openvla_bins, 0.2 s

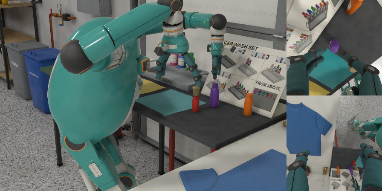R 110 -56 1188, 15 86 48, -75 -22 62, 126, tips 0 -75 146, 12 74 147, -12 74 147. L 330 -100 1752, 1 94 34, -26 33 -91, 51, tips 0 35 145, 12 -34 146, -12 -34 147. Base. Camera 1468, -1 -94 -34

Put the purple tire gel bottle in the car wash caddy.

128 128 128 128 128 128 255 128 128 128 128 128 128 128 128 128 130 137 131 128 128 128 88 128 124 128 128 132 128 128 132 128 128 128 128
